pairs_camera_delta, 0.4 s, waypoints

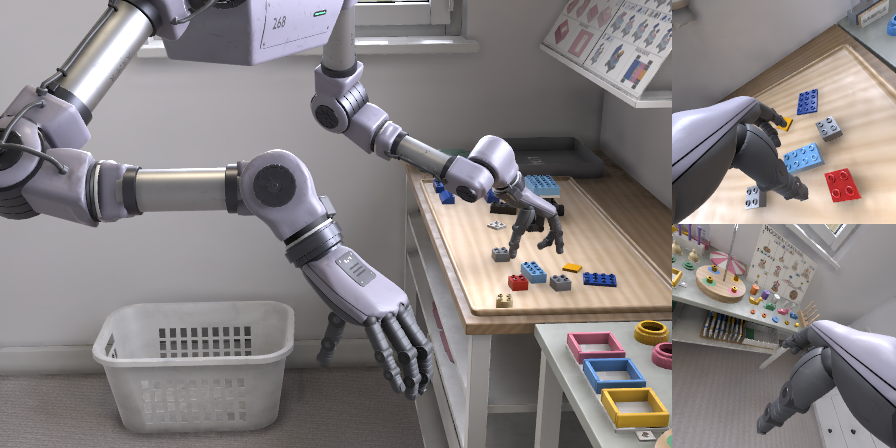R 40 155 982, 1 94 34, 89 15 -44, 96, tips 15 -12 123, 26 105 124, 5 106 125, -16 106 122, -40 102 103. L 402 51 1817, 1 94 34, -94 12 -32, 72, tips 15 4 125, 25 -99 126, 5 -66 118, -11 -40 66, -27 -38 59. Base. Camera 732, -1 -94 -34

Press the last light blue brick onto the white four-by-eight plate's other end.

L: grip=+24 thumb thumb_x=+0 thumb_y=+8 thumb_z=-1 index index_x=+1 index_y=-7 index_z=-1 middle middle_x=+0 middle_y=-40 middle_z=+7 ring ring_x=+0 ring_y=+0 ring_z=+0 little little_x=+0 little_y=+0 little_z=+0
